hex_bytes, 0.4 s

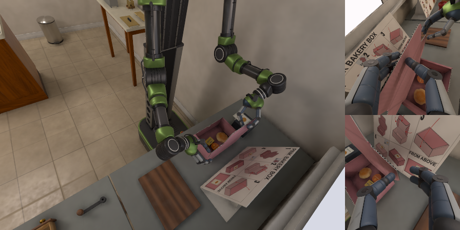R 243 688 293, 82 55 -16, -19 0 -98, 31, tips 0 -24 146, 12 23 147, -12 23 147. L 418 589 412, -27 54 -80, -82 30 48, 9, tips 0 14 146, 12 -13 147, -12 -13 147. Base. Camera 887, 9 80 60, 99 -11 0

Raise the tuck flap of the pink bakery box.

800800800800800800C21800800800800800800800800800800800800800800800FFF8007B17DE8008387EA8008397EA800800800
